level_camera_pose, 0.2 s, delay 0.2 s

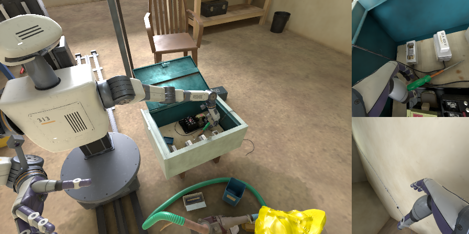R -218 368 127, 100 -1 -7, -7 -41 -91, 96, tips 15 -12 123, 21 106 124, 4 106 125, -13 107 122, -28 104 102. L 213 969 877, -31 95 10, -74 -31 60, 31, tips 15 -24 124, 24 -69 126, 7 -70 126, -10 -41 66, -22 -39 59. Base. Camera 1200, -2 71 70, 100 2 0
R445592282600499493493459409096t500500500i500500500m500500500r500500500l500500500 L553742469469595510426469560031t500500500i500500500m500500500r500500500l500500500 B500500500

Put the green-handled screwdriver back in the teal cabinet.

L553746471469595511426469560031t500499501m500501500
